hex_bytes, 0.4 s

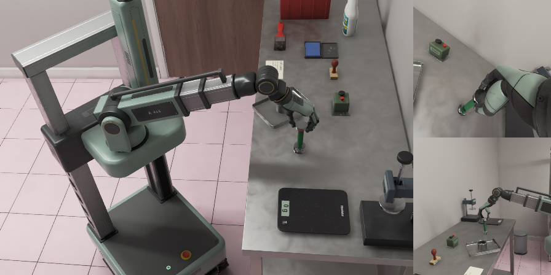R 208 1154 1176, 0 100 0, 99 0 -13, 34, tips 15 24 124, 22 73 126, 3 73 125, -12 68 122. Camera 1284, -7 71 70, 100 10 0

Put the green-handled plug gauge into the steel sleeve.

9787A14F08047FC70FCCB80E8757C88007A37DC7FD7CC7F78007E7800
